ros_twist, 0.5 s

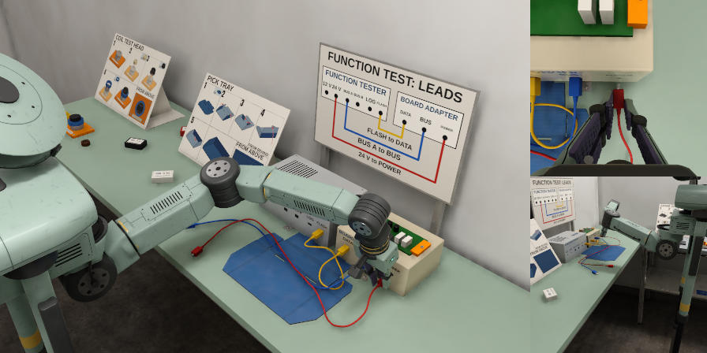R 755 -411 68, 36 0 -93, 0 -100 0, 16. Base. Camera -49 -868 909, 58 62 -53, 73 -68 0

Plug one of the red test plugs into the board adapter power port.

twist: {linear: {x: 0.024, y: 0.001, z: 0.000}, angular: {x: 0.00, y: 0.00, z: 0.00}}
gripper: {position: 0.000}
cmd_vel: {linear: {x: 0.000, y: 0.000}, angular: {z: 0.000}}
